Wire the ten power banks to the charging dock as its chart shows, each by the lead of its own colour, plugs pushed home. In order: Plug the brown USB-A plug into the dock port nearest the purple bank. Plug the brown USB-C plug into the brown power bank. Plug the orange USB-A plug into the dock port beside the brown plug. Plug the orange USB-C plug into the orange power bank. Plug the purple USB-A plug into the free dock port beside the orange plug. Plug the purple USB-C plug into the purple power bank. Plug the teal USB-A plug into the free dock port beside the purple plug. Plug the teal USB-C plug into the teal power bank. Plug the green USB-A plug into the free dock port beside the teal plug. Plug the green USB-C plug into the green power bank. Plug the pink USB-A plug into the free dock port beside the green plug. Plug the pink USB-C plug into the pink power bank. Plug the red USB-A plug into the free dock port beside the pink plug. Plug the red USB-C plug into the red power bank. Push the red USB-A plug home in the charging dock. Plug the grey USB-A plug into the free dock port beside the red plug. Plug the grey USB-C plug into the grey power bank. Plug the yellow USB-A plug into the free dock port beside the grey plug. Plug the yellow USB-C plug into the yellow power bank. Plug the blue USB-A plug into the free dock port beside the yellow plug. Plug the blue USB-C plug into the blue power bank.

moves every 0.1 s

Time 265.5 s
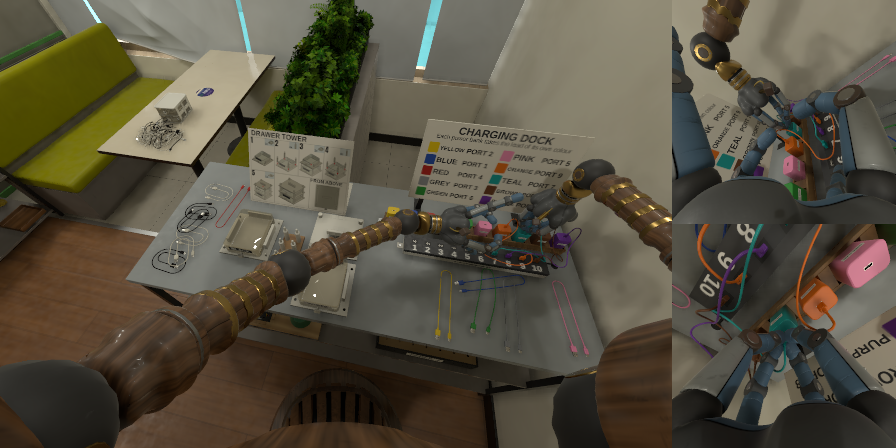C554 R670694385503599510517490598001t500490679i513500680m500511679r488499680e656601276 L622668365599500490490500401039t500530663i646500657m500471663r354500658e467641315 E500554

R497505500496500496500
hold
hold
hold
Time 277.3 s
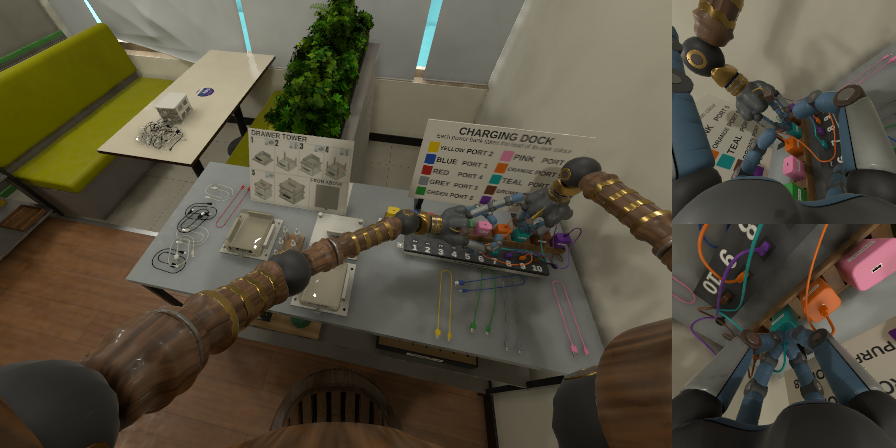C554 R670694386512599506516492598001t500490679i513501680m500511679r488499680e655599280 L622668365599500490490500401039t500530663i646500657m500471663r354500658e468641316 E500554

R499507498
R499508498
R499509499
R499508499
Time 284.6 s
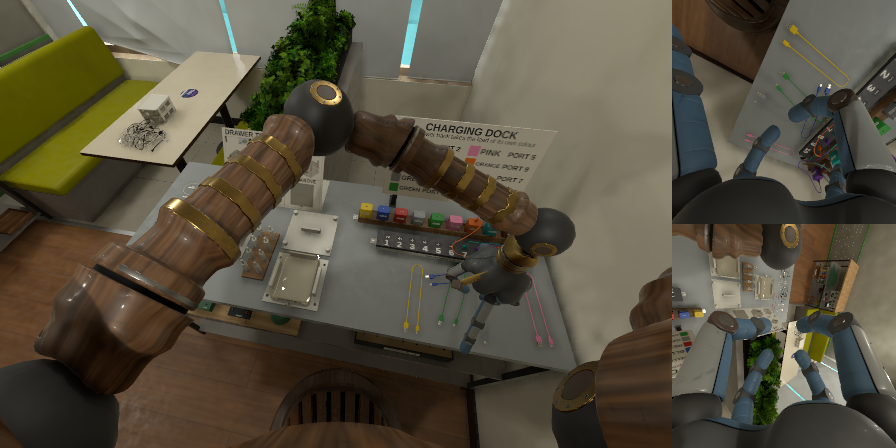C554 R527518376429570500451449571056t500462679i538500679m500538678r462500679e628535320 L582663311499600500410499544024t500522663i644500659m500478663r356500659e485558340 E500554

hold
hold
hold
hold
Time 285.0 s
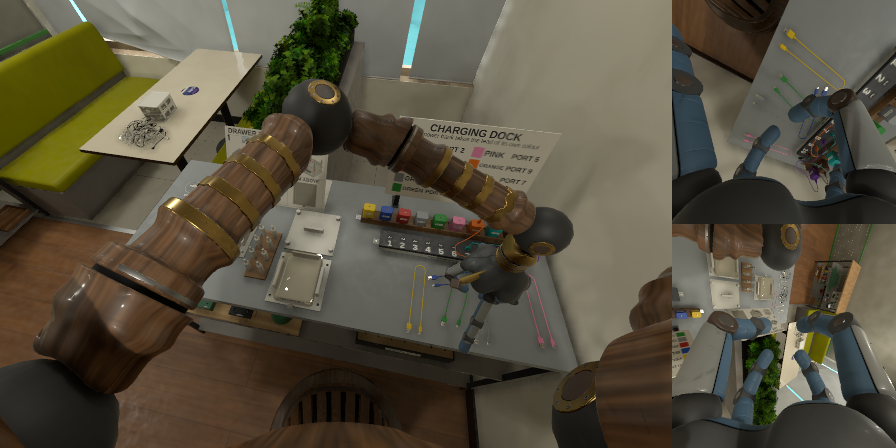C554 R526518376430571500450450571056t500462679i538500679m500538678r462500679e633535319 L584662311500600500410500544024t500522663i644500659m500478663r356500659e490558339 E500554

hold
hold
hold
hold
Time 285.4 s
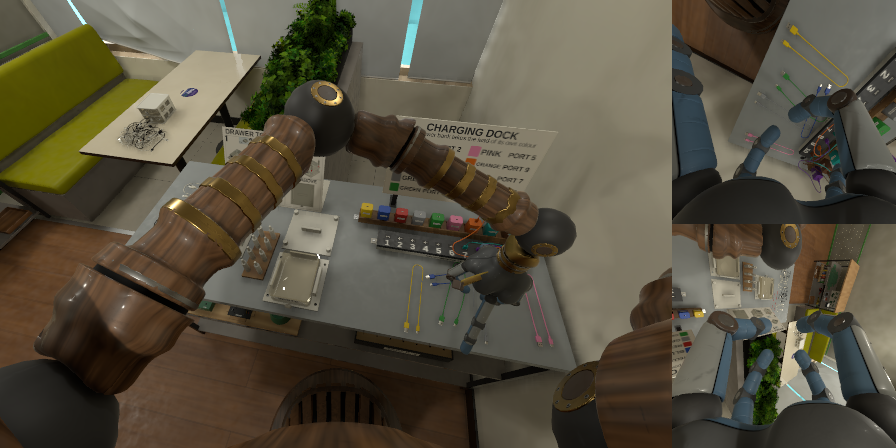C554 R527518376429570500450450571056t500462679i538500679m500538678r462500679e630535319 L583663311500600500410500544024t500522663i644500659m500478663r356500659e488558340 E500554

hold
L499507498
L500517498
L500531498e506519498
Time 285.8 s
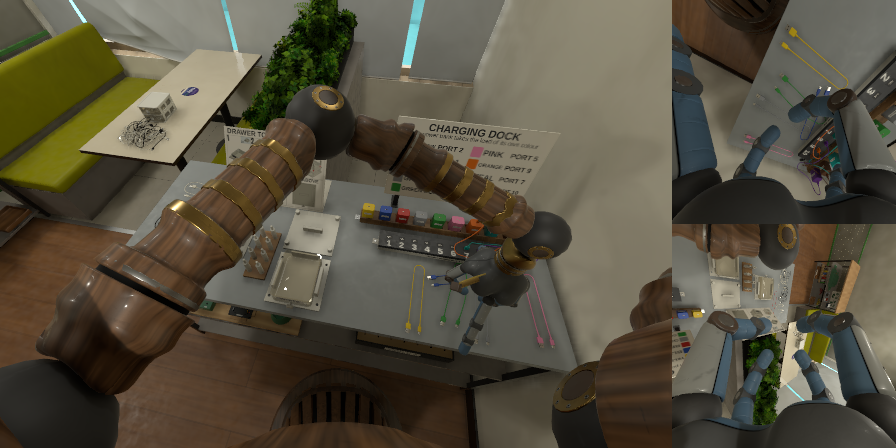C554 R527518376429571500450450571056t500462679i538500679m500538678r462500679e632535319 L584665311500600500410500544024t500522663i644500659m500478663r356500659e490561339 E500554

R501499498 L499542499e505526497
L497547499e505530496
L496548499e505531495
L496547498e505531494
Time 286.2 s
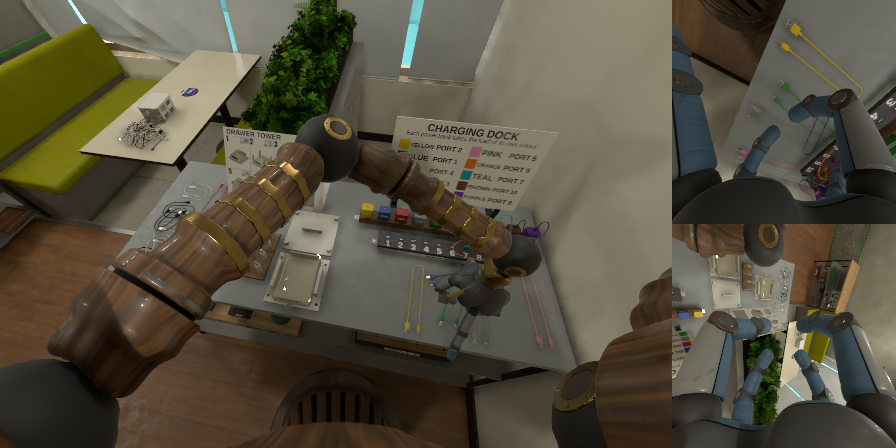C554 R527518376429571500450450571056t500462679i538500679m500538678r462500679e631535319 L583686311499600500410500544024t500522663i644500659m500478663r356500659e492573337 E500554

L497545498e505531493
L498534499e503523494
L498522499e501517496
L499509499e501508498
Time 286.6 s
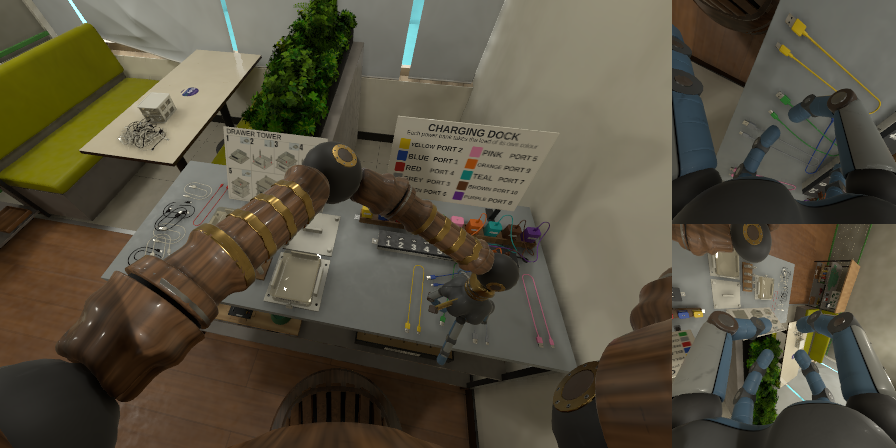C554 R528518376429571500450450571056t500462679i538500679m500538678r462500679e632535319 L583702311500600500410500544024t500522663i644500659m500478663r356500659e494583335 E500554

L499502499
hold
hold
hold
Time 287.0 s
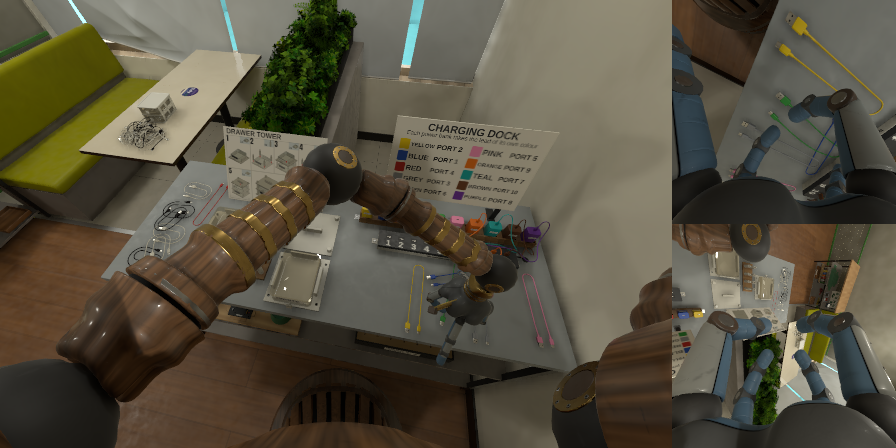C554 R528518376429571500450450571056t500462679i538500679m500538678r462500679e632535319 L583702311500600500410500544024t500522663i644500659m500478663r356500659e494583335 E500554

hold
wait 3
L500499498
hold
hold
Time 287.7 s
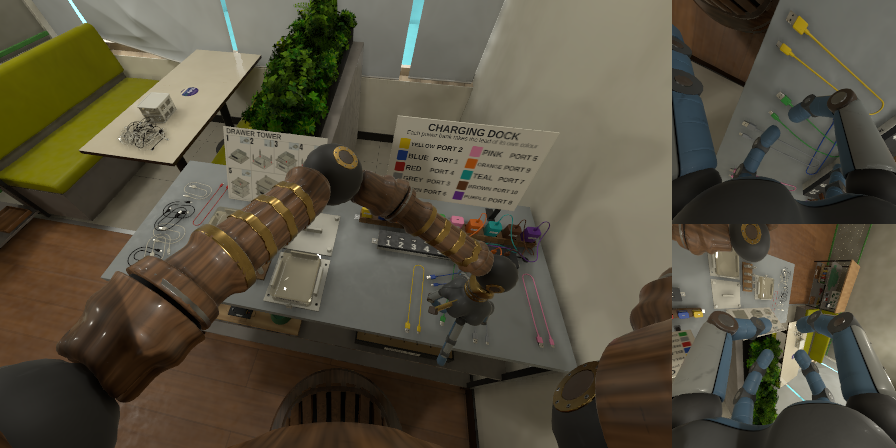C554 R528518376429571500450450571056t500462679i538500679m500538678r462500679e632535319 L583702311500600500410500544024t500522663i644500659m500478663r356500659e494583335 E500554

hold
L499506498
L498513497
L497520495
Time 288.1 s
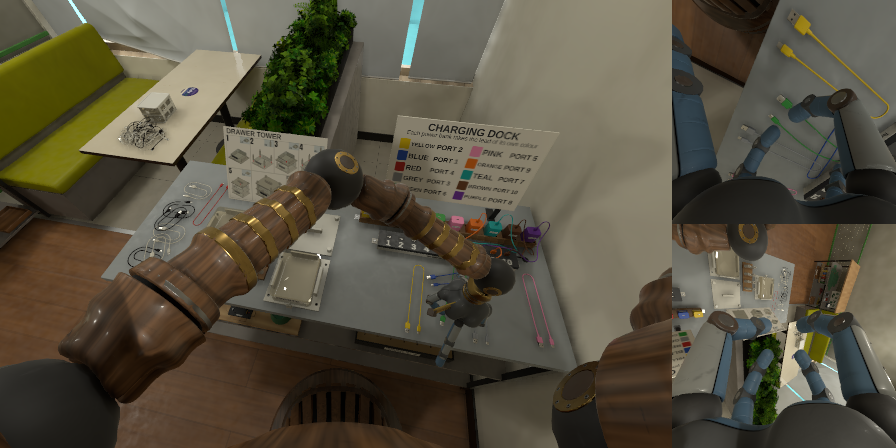C554 R528518376429571500450450571056t500462679i538500679m500538678r462500679e632535319 L583706310500600500410500544024t500522663i644500659m500478663r356500659e494585334 E500554

L496524495e503516494
L496525495e504516493
L498521497e504516493
L498517497e503513494
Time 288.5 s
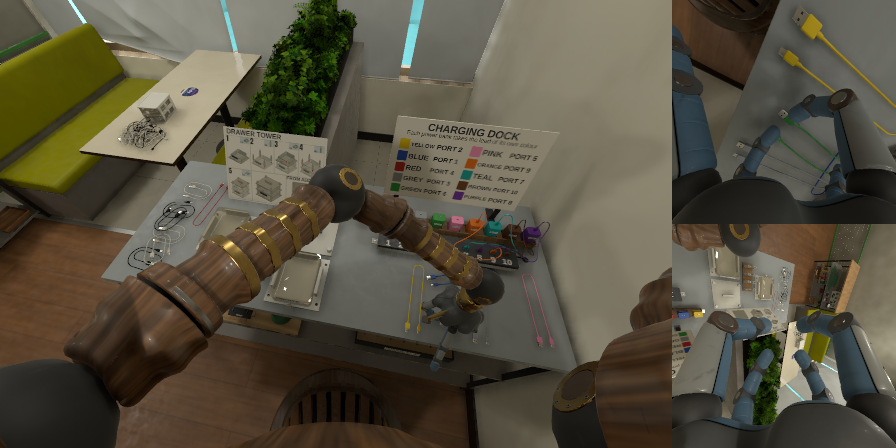C554 R528518376429571500450450571056t500462679i538500679m500538678r462500679e632535319 L582717309499600500410500544024t500522663i644500659m500478663r356500659e496591331 E500554

L499513499500499499500e501510496
L499508499
L499504499
Lr497500497
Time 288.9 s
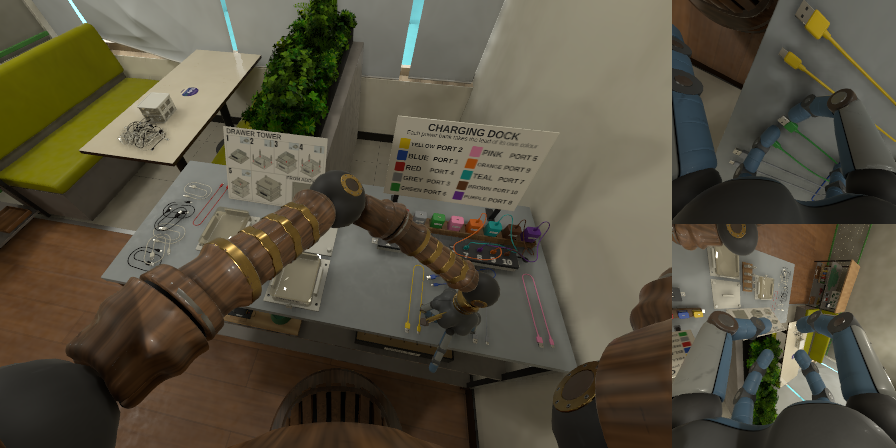C554 R528518376429571500450450571056t500462679i538500679m500538678r462500679e632535319 L582720309500600500410500543024t500522663i644500659m500478663r356500659e496594330 E500554

hold
Lr496500496
hold
Lr495500495
Lr495500495
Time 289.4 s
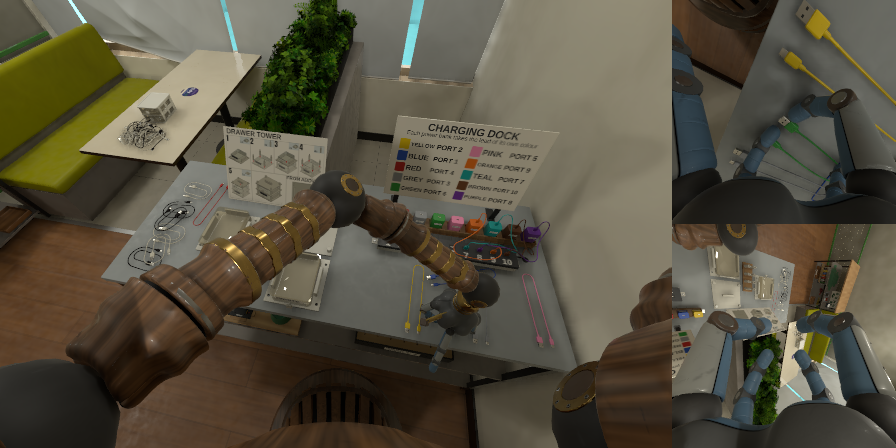C554 R528518376429571500450450571056t500462679i538500679m500538678r462500679e632535319 L582720309500600500410500543024t500522663i644500659m500478663r355500659e496594330 E500554

Lr495500494
Lt500497500i502500498m500503500r498500498
L499500499t500495500m500505500r499500499
Lt500495500r499500499
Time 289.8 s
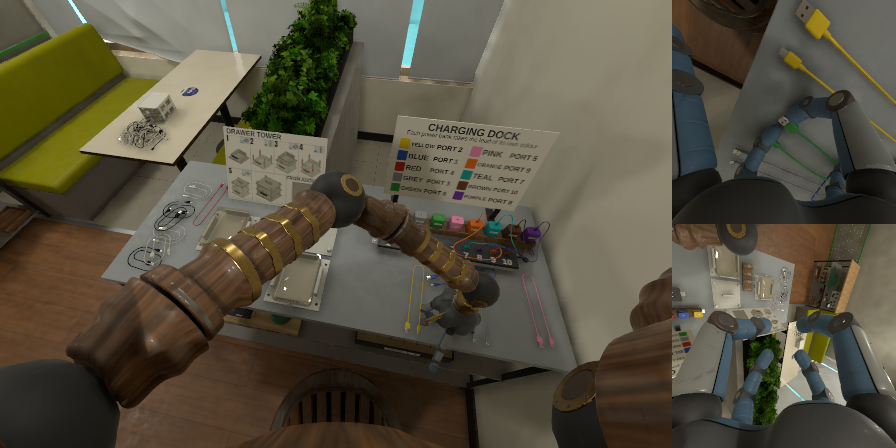C554 R528518376429571500450450571056t500462679i538500679m500538678r462500679e632535319 L582720309500600500410500543017t500518663i643500660m500481663r355500658e496594330 E500554

Lt500495500m500505500r499500499
Lt500495500m500505500
Lt500495500m500505500
Lt500499499m500501499
Lt500495497i501500499m500507495r501500501
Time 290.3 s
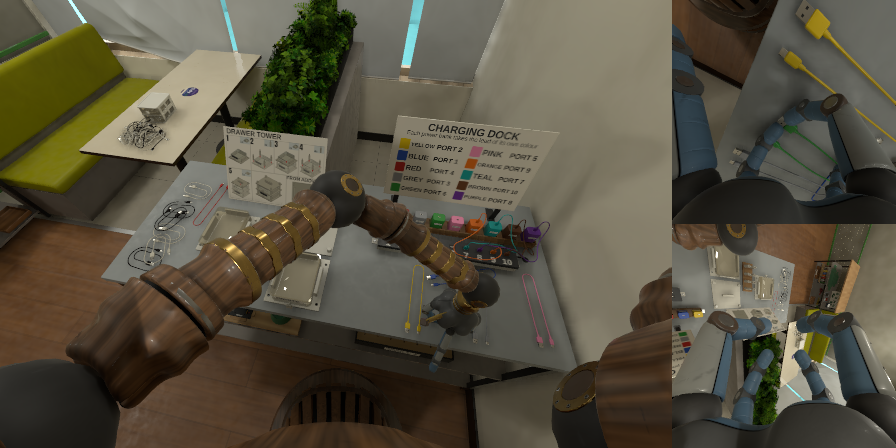C554 R528518376429571500450450571056t500462679i538500679m500538678r462500679e632535319 L582720309500600500410500543009t500514664i643500660m500485664r355500659e496594330 E500554

Lt500492494i497500502m500513491r505500504
Lt500493495i493500506m500511493r509500507
Lt500494496i492500506m500510494r509500507
Lt500493495i494500504m500511492r508500506
